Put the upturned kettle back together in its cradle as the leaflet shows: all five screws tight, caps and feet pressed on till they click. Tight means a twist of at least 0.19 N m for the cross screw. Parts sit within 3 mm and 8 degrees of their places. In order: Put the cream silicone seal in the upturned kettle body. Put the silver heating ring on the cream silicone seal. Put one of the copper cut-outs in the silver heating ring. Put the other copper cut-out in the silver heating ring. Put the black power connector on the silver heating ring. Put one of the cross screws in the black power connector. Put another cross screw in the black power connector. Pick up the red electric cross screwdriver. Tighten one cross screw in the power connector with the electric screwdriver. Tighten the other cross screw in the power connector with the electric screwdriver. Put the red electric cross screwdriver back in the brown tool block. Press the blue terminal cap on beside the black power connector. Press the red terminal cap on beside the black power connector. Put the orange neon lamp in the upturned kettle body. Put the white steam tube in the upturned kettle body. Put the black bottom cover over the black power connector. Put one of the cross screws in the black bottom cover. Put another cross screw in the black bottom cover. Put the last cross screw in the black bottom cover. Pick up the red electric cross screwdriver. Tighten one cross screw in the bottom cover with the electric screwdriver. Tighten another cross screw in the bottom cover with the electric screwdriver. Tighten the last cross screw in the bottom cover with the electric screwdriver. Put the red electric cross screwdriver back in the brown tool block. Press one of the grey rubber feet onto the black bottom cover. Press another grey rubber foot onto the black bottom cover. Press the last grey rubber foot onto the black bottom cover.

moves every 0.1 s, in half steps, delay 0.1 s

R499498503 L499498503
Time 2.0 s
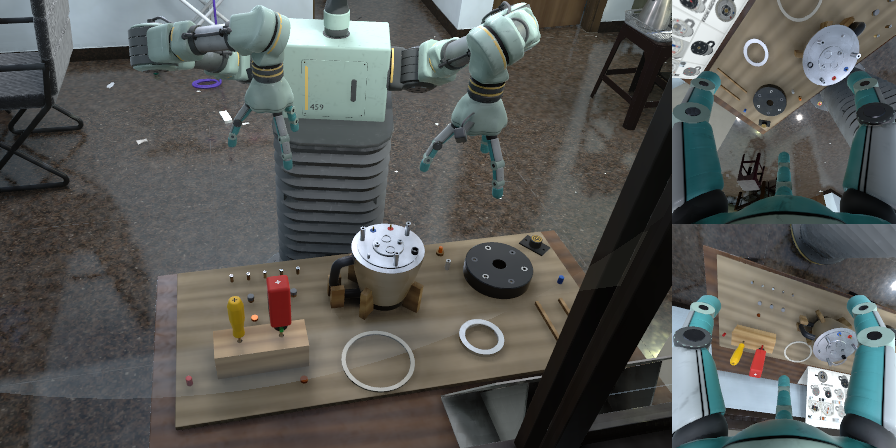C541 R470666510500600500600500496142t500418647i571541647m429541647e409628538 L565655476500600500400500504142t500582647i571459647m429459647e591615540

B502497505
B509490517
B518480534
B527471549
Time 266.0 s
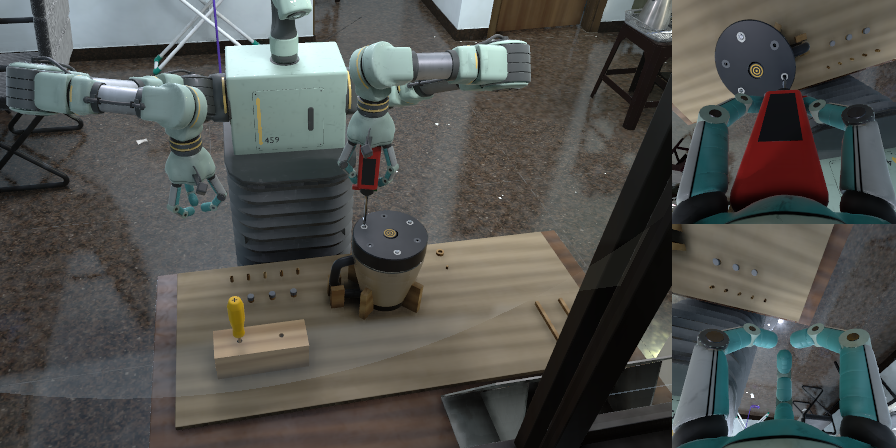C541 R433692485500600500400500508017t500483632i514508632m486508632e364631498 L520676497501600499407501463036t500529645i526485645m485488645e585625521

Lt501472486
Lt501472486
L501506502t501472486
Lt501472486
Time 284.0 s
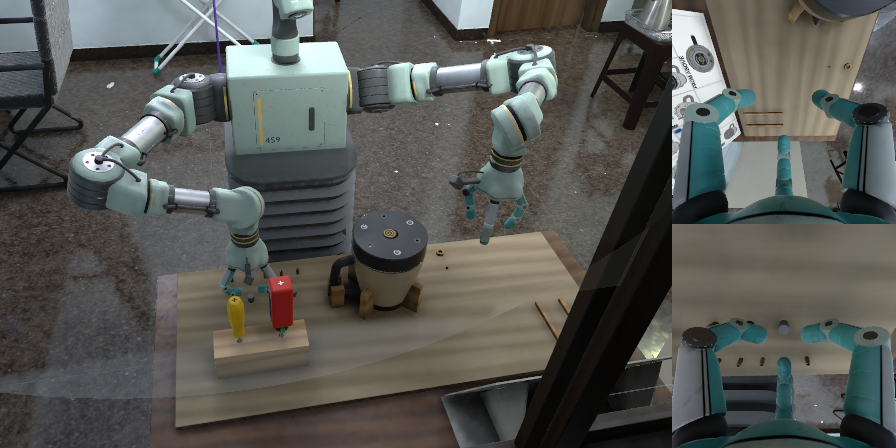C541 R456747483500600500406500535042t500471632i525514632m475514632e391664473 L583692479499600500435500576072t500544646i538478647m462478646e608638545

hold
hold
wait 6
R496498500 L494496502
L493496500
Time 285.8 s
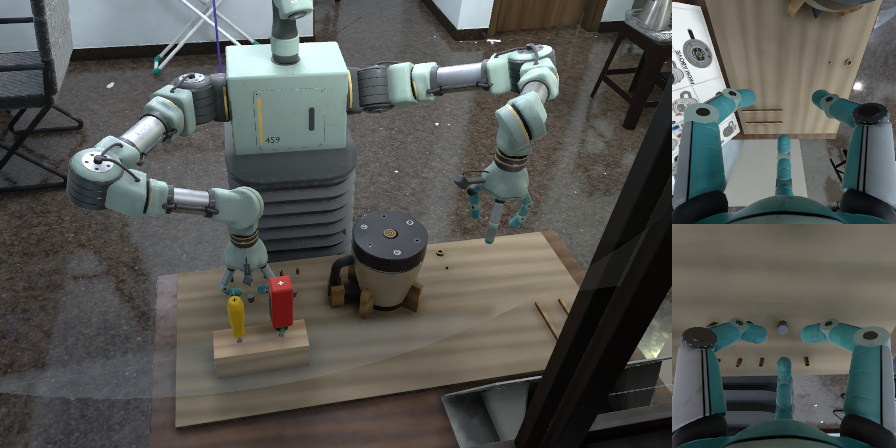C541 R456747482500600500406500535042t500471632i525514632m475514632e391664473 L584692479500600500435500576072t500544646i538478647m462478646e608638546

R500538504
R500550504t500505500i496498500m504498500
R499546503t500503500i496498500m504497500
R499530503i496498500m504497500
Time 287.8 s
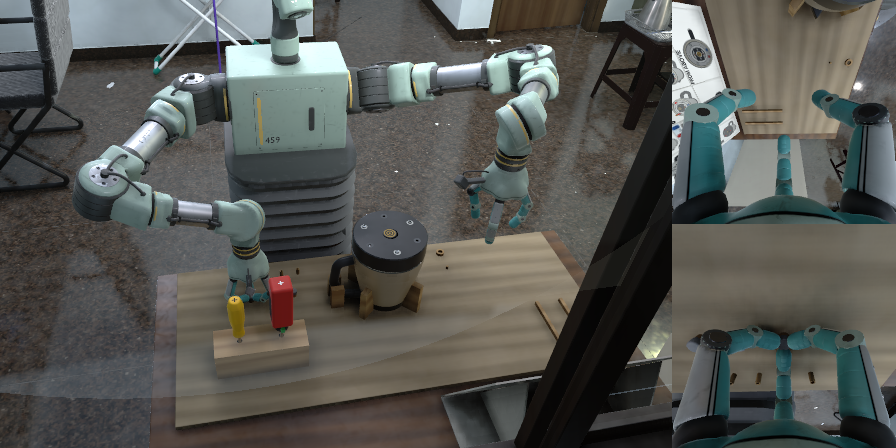C541 R456755483500600500406500535010t500486632i511507632m489506632e392670473 L584692479500600500435500576072t500544646i538478647m462478646e608638546

R510438501
R524414501
R551400498e541432490
R577398499e571434486
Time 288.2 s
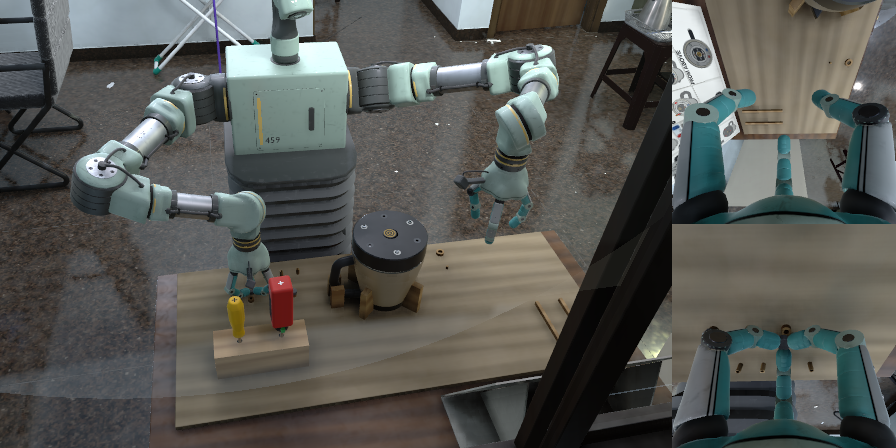C541 R458746482500600499406500535010t500486632i511507632m489506632e394662472 L584692479500600500435500576072t500544646i538478647m462478646e608638546

R598402497e589434484
R607404496
R611408496
R614408497
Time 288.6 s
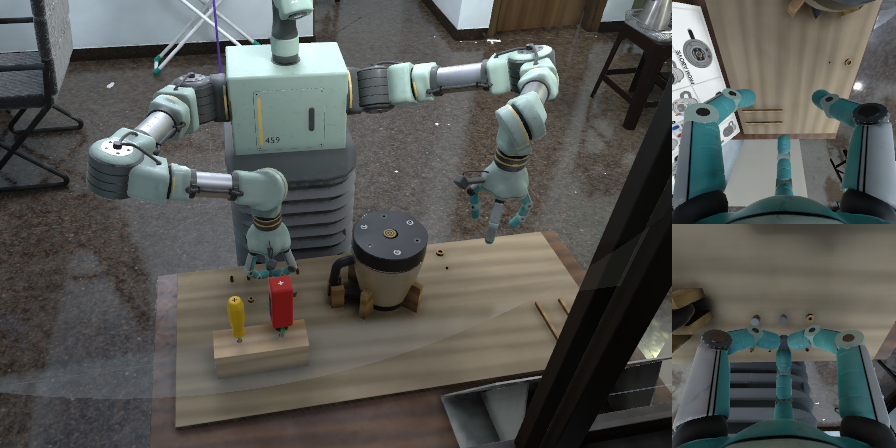C541 R473731482500600499406500535010t500486632i511507632m489506632e408652470 L584692479500600500435500576072t500544646i538478647m462478646e608638546

R614410497
R617412497
R617416497
R618418496
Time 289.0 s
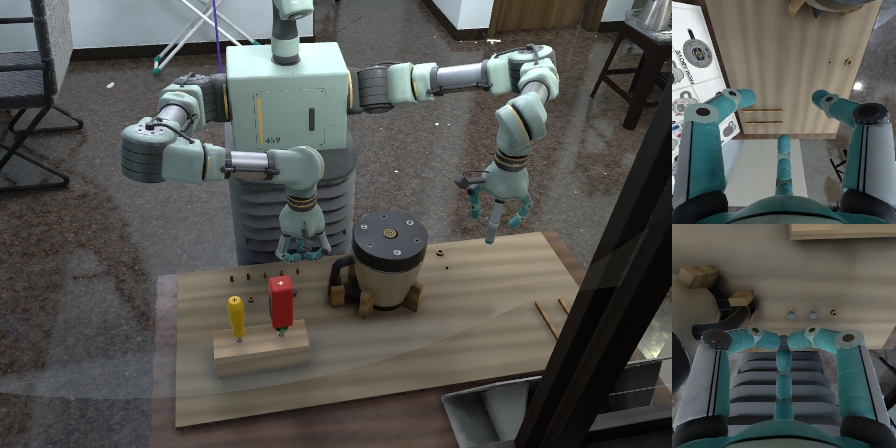C541 R493716481499600500406500535010t500486632i511507632m489506632e425644472 L584692479500600500435500576072t500544646i538478647m462478646e608638545

R618422496
R617426494
R609440497
R595454497
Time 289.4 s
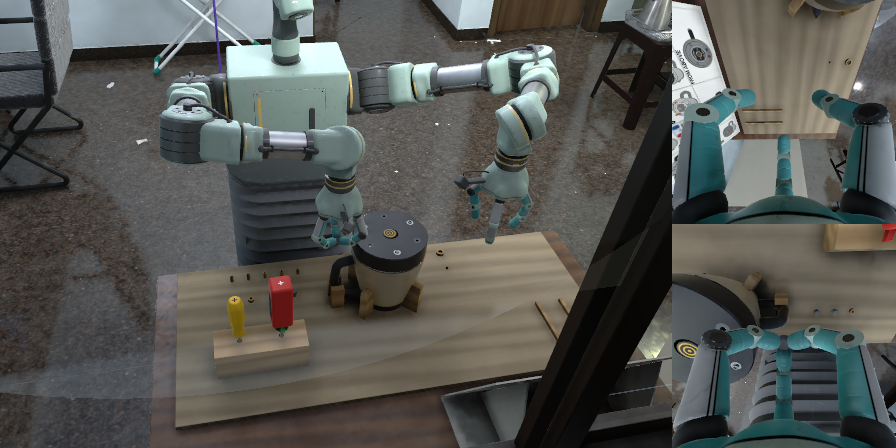C541 R510705481499600500406499535010t500486632i511507632m489506632e442637476 L584692479500600500435500576072t500544646i538478647m462478646e608638545

R571478500
R547496499
R524506501
hold
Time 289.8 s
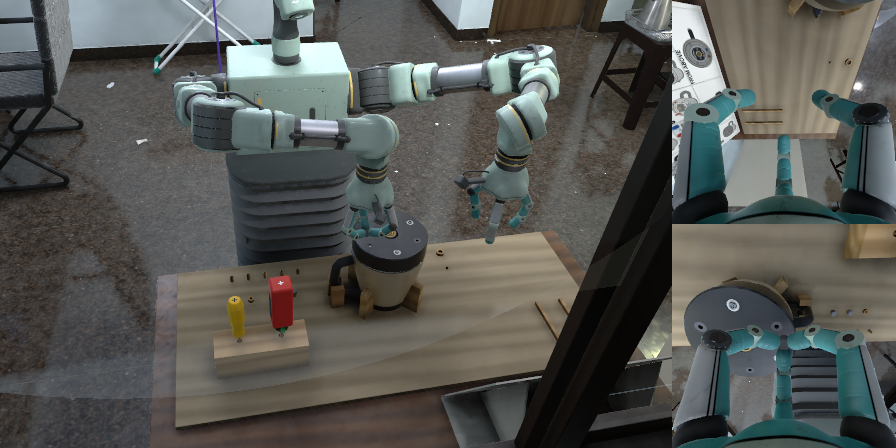C541 R522702480499600500406499535010t500486632i511507632m489506632e452637480 L584692479500600500435500576072t500544646i538478647m462478646e607638545

hold
hold
hold
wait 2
R498504501
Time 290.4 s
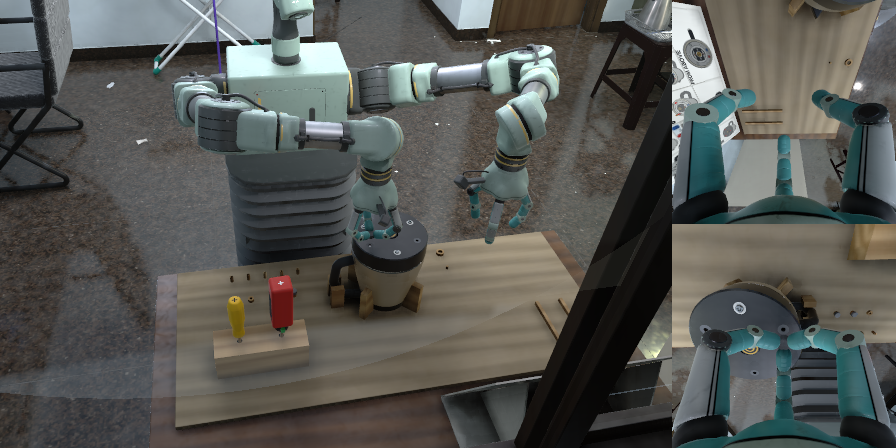C541 R522703480500600500406500535010t500486632i511507632m489506632e452637480 L584692479500600500435500576072t500544646i538478647m462478646e608638545

R499510503
R499514503
R499516503
R497516502
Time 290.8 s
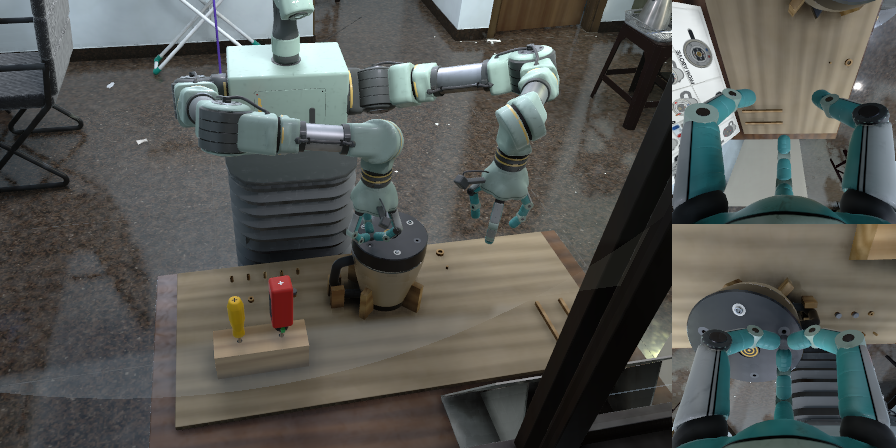C541 R523705480500600500406500535010t500486632i511507632m489506632e453639479 L584692479500600500435500576072t500544646i538478647m462478646e608638545

R497516502
R497516502
R497514502
R497514502
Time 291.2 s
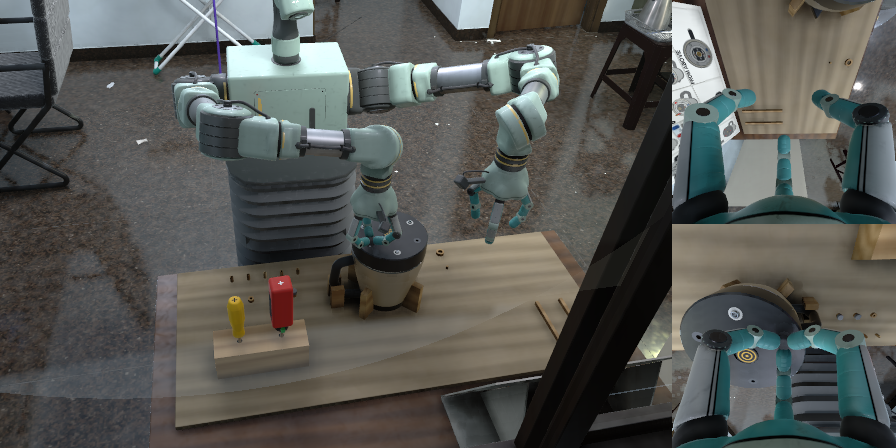C541 R523708480500600500406500535010t500486632i511507632m489506632e453640479 L584692479500600500435500576072t500544646i538478647m462478646e608638545

R497514502
hold
hold
hold
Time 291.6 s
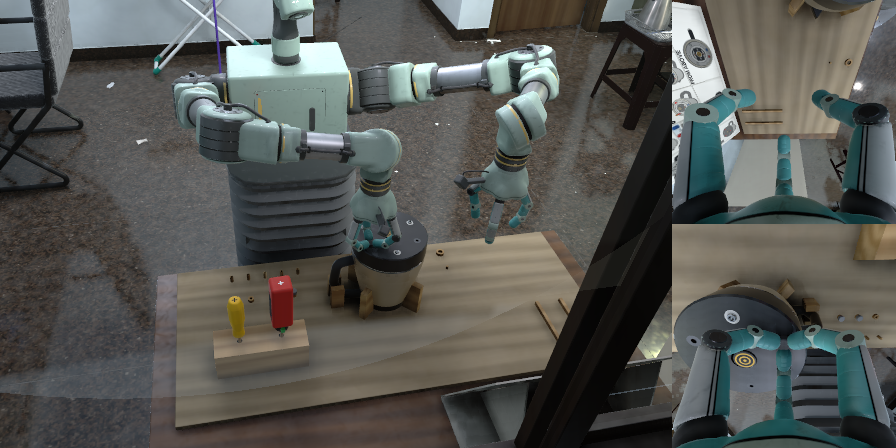C541 R522709480500600499406500535010t500487631i511507632m489506632e453641478 L584692479500600500435500576072t500544646i538478647m462478646e608638545

Rt500506497m512495492
Lt500506502i505497501m495497502
Lt500517503i515491502m484491503
Lt500528502i525485502m474485502
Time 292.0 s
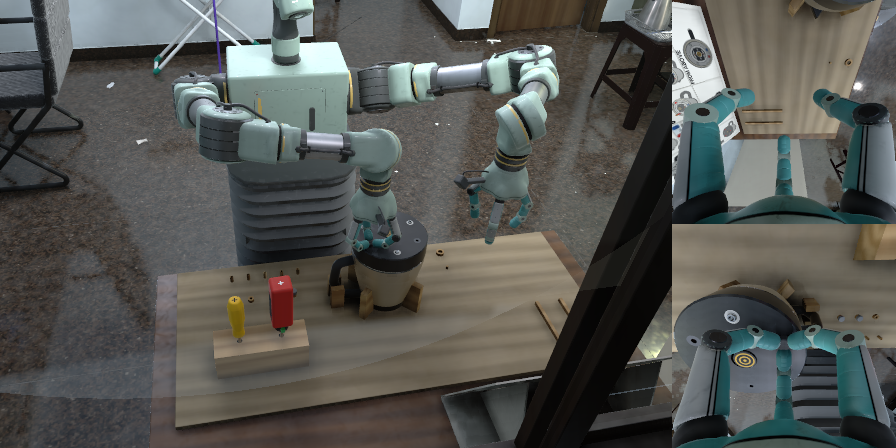C541 R522709480500600499406500535010t500487631i511507632m489506632e453641478 L584692479500600500435500576086t500551649i544475648m456475648e608638545

Lt500527499i526485498m474485498
Lt500522497i518490497m482490497
Lt500511498
Lt500504499
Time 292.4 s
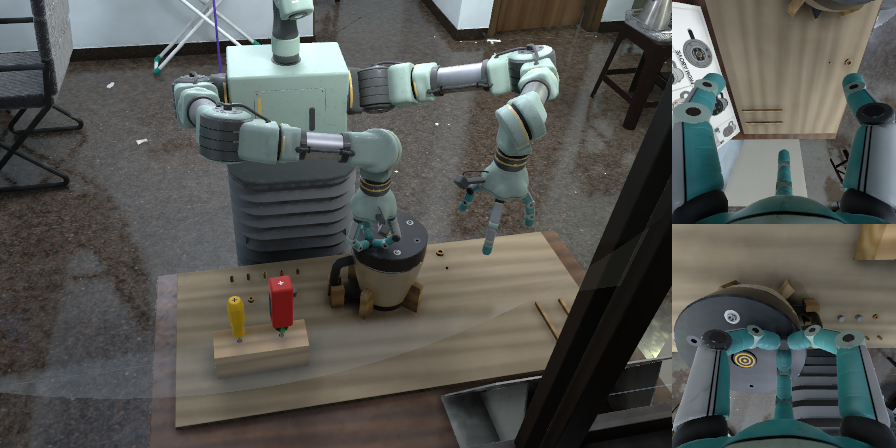C541 R522709480500600499406500535010t500487631i511507632m489506632e453641478 L584692479500600500435500576142t500582647i570460647m429459647e608638545

Lt500501500
Rt500504498i492496495m509496494 Lt500495500i496502500m504502500
R498500501t500501499i497498498m503499498 Lt500488500i490506500m510506500
R498498501t500499500i501500500m499500500 Lt500489499i490506500m510506500
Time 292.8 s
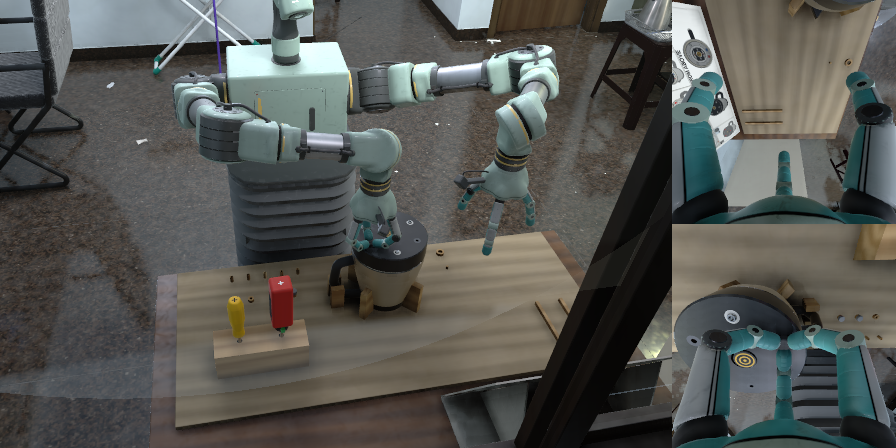C541 R522709480500600499406500535011t500486631i511507632m489506632e453641478 L584692479500600500435500576130t500573647i563464647m436464647e607638545

Rt500498500i502501500m498501500 Lt500491499i491505499m509505499
R498494501t500496500i503502500m497502500 Lt500494499i491505499m509505499
R498478504t500496500i503502500m497502500 Lt500495500i490506500m510505500
R492458503t500498500 L495496503t500494500i489506500m511506500
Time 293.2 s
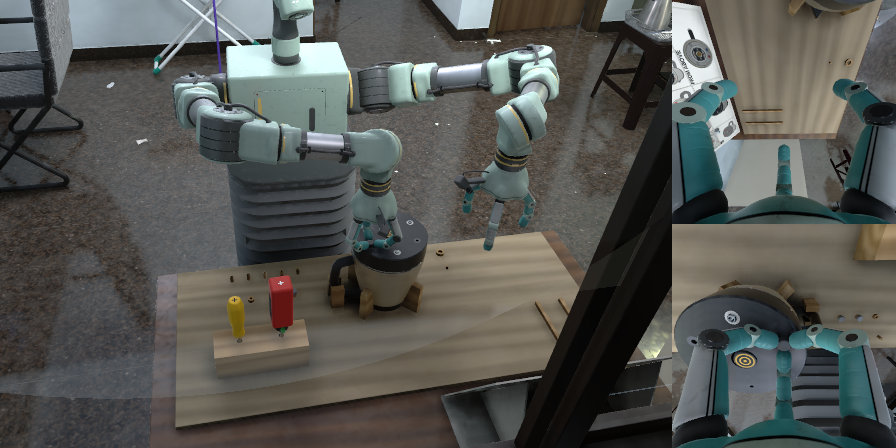C541 R523708480500600500406500535018t500482631i515509632m486508632e453641479 L584692479500600500435500576107t500565647i552470646m448470647e607638545

R462446500m498501500 L477494505t500493500i489506500m511506500
R425446493t500499501i501500500 L453490508t500492500i489506500m510506500
R386454492 L417486510t500492500i489506497m510506498
R365464488 L384484512t500491500i490506493m510506494
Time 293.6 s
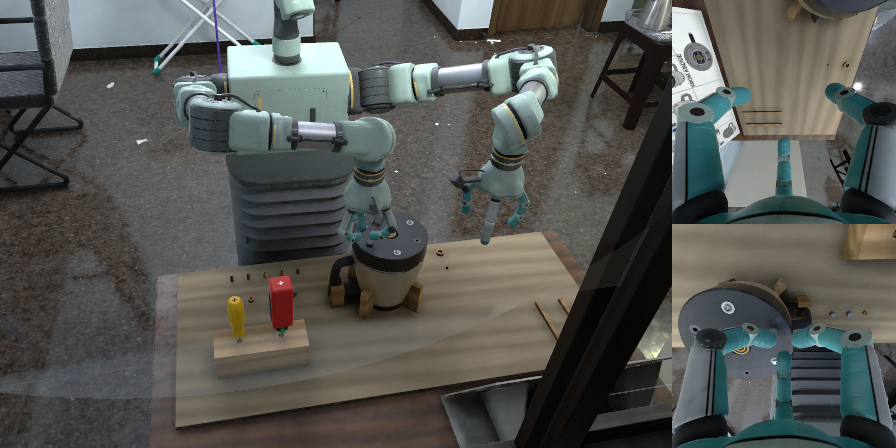C541 R512701479500600499406500535021t500481632i516509632m484509632e444635478 L577691479500600500435500576079t500555647i538478645m461477645e607637544

R353472489 L360484515t500491500i489506488m510506490
R352476487 L350488517t500491500i490506489m511506488
R350478488 L346492519t500488494i496502494m504502494
R353480489 L345498520t500488490i497502497m504502496
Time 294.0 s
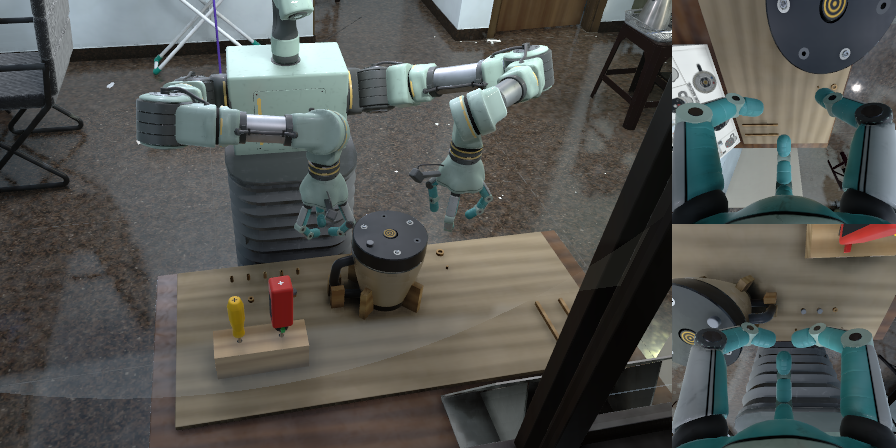C541 R492697476500600499406501535021t500481632i516509632m484509632e422632476 L557689481500600500435500576055t500543645i527484633m472484634e601634536

R350480488 L345506520t500488488i498501499m503502498
R350482488 L344512518t500491493i500500499m501501499
R350482488 L345520517t500494499i492505496m508505496
R350482488 L346528519t500503502i499501500m501501500e412498409
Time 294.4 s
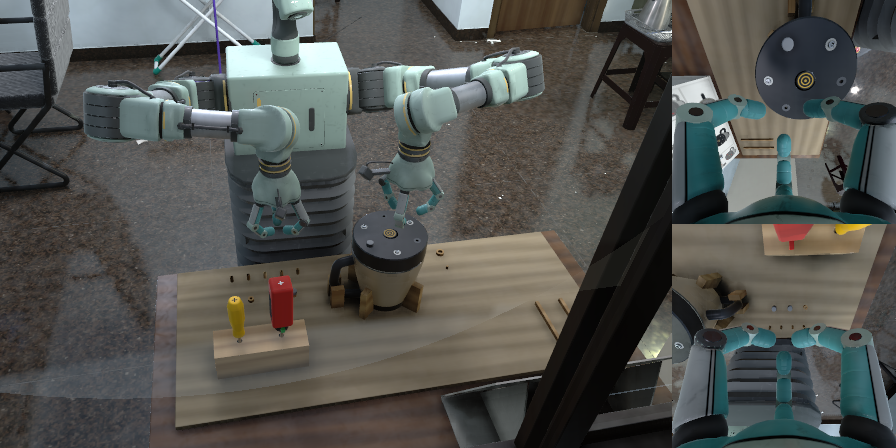C541 R466694473500600499406501535021t500481632i516509632m484509632e399631479 L530691483501600500435500576039t500530635i523487631m477487631e591632523

R353484489 L348536518t500500498
R358486488 L352546520t500498497
R371486491 L358558519t500493496i492505496m509505496
R389488492 L364570517t500499499i501499500m499499500
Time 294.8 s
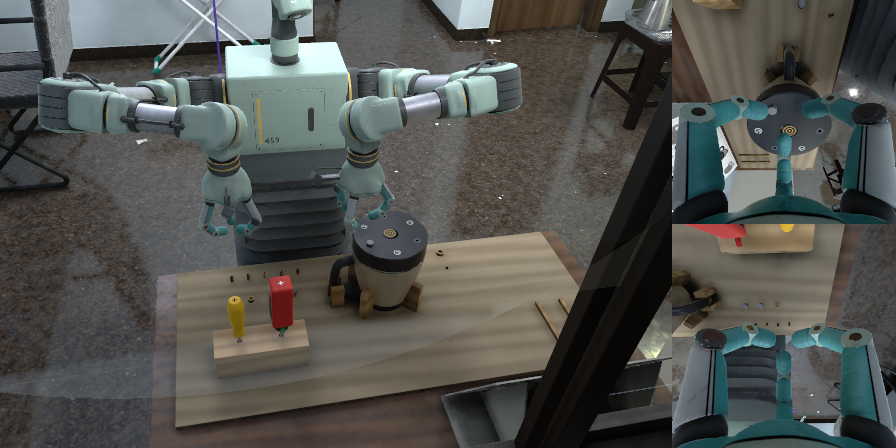C541 R447693471500600499406501535021t500481632i516509632m484509632e378632487 L510698485501600500435500576038t500529633i523487631m477487632e576633508

R414490495 L375584515
R438492496 L384598514
R464494499 L400612514i502499501
L415624511
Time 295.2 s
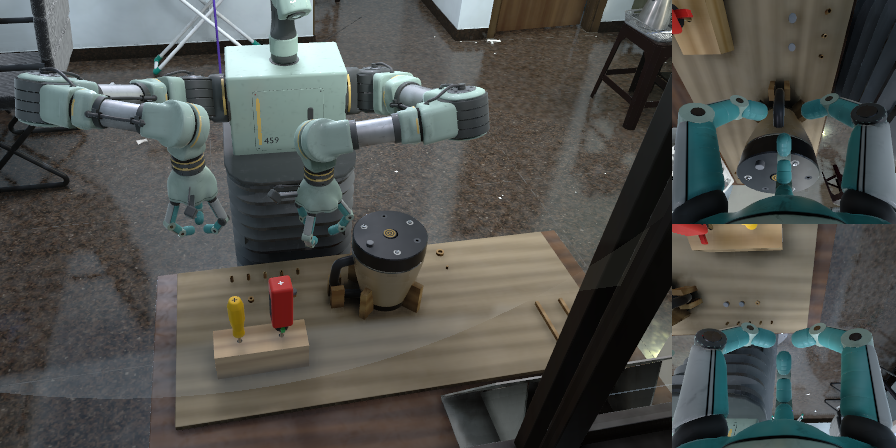C541 R434692470500600500406500535021t500481632i516509632m484509632e369633493 L489715486501600500435500576042t500530633i525486632m475486632e560641496

L434632511
R501496502500500500500 L449636509t500499500
L465628508
L477614505
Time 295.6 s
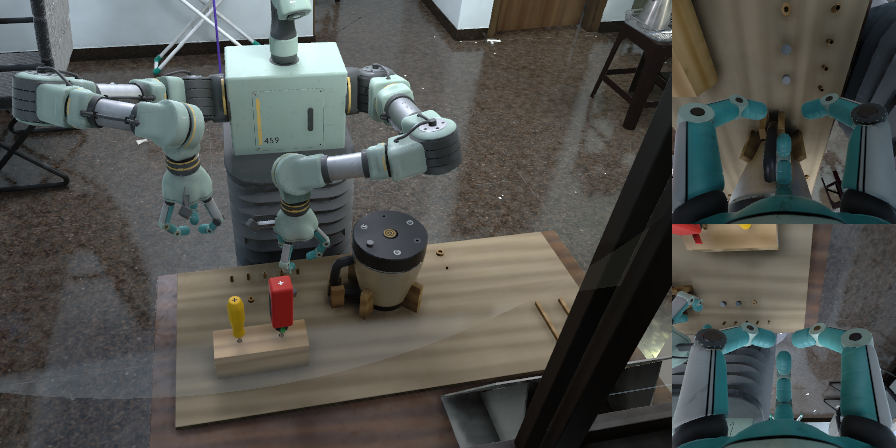C541 R434692470500600500406500535021t500481632i516509632m484509632e368633493 L482733487500600500435500576042t500529633i525486632m475485632e549656489

R502498503 L489590505
L495566503
L499538503
hold
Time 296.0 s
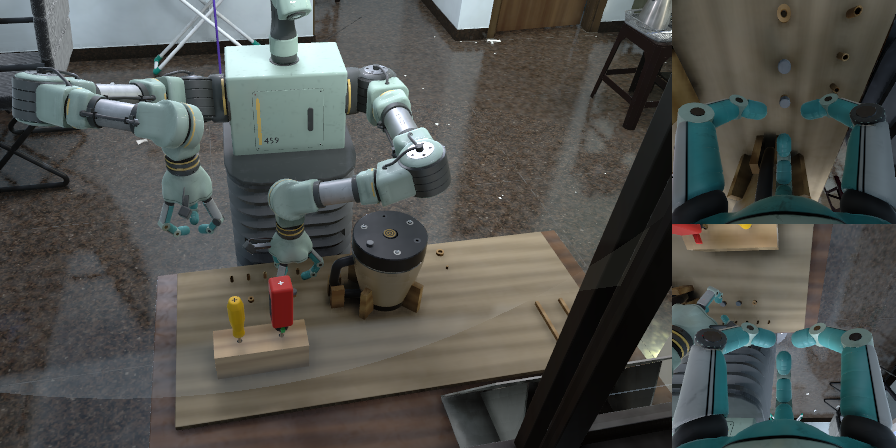C541 R434692470500600500406500535021t500481632i516509632m484509632e368633493 L480746487500600500435500576041t500529633i525486632m475485632e547665488

hold
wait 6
R505496504 L505498504
R507496503 L507498503
hold
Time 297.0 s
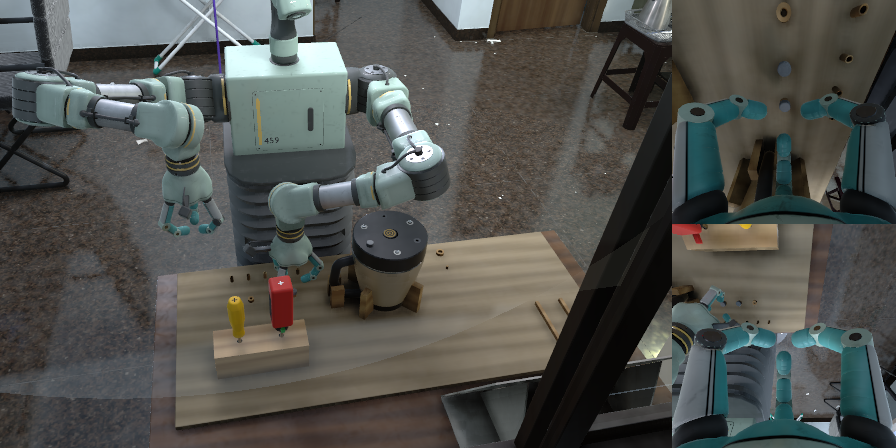C541 R434692470500600500406500535021t500481632i516509632m484509632e368633493 L480747487500600500435500576041t500529633i525486632m475485632e547665488

hold
hold
L501498502
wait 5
L502518503t500495500i496502500m504502500
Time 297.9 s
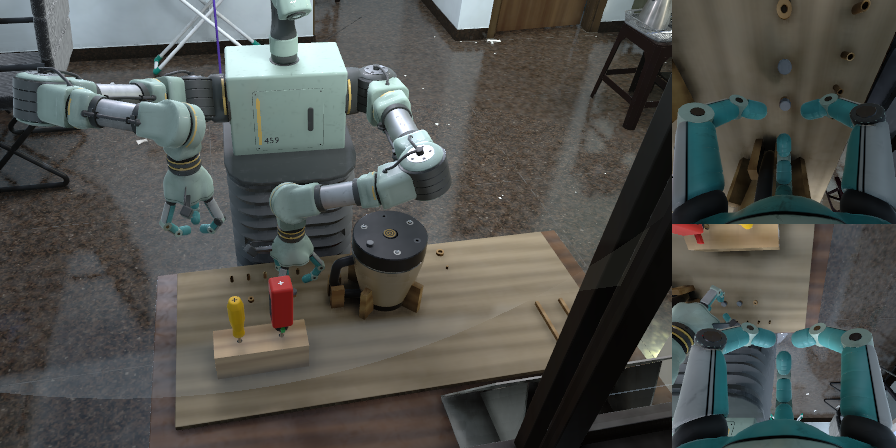C541 R435692470500600500406500535021t500481632i516509632m484509632e369633493 L480747487500600500435500576041t500528633i525486632m475485632e547665488

L503538505
L503550505t500496500i496502500m504502500
L503546505t500497500i496502500m504502500
L502530503i496502500m504502500
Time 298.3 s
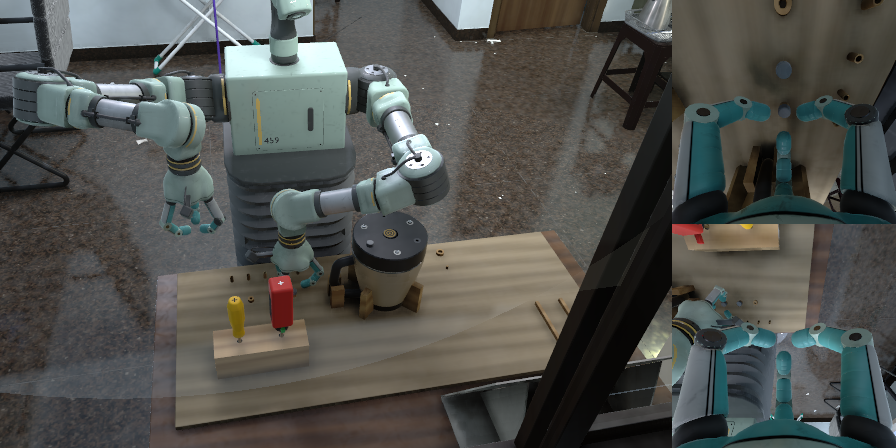C541 R435692470500600500406500535021t500481632i516509632m484509632e369633493 L481753488500600500435500576031t500523633i521488632m479488632e547670488

Lt500497500i496502500m504503500
L499504503t500497500i496503500m504503500
Lt500496500i496503500m504503500
Lt500496500i496503500m504502500
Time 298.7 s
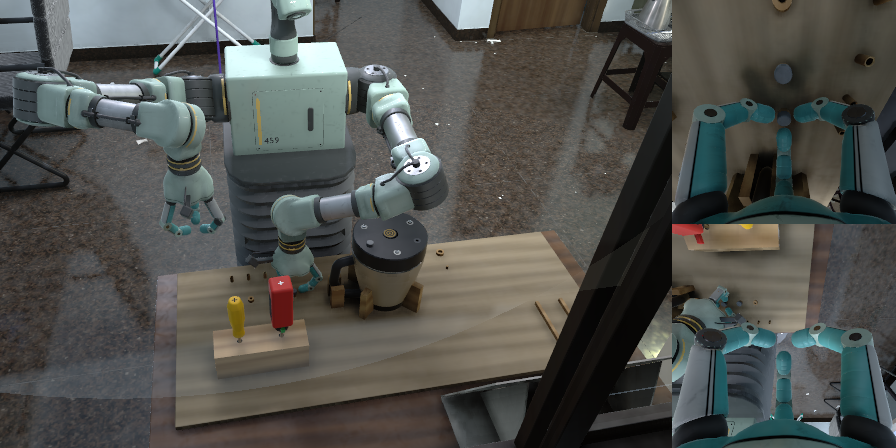C541 R435692470500600500406500535021t500481632i516509632m484509632e369633493 L480755488500600500435500576021t500520633i516491632m484491632e546671488

Lt500496500i496502500m504502500
Lt500496500i496502500m504502500
Lt500496500i496502500m504502500
Lt500496500i500499500m500500501
